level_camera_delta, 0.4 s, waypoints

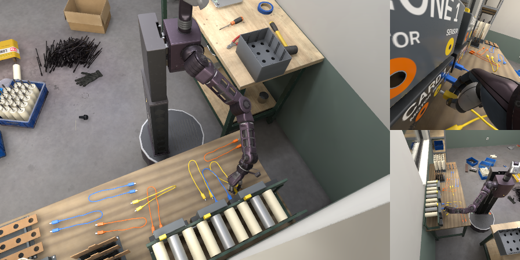R 325 1422 439, 19 91 -37, -89 0 -45, 10, tips 13 28 104, 19 51 105, 5 51 105, -8 36 47, -18 35 42. Base. Camera 2232, 7 87 49, 100 -8 0

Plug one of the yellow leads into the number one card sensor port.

R504500493500500500490t502514496i499494498m500494497r500500500l500500500 B500500500
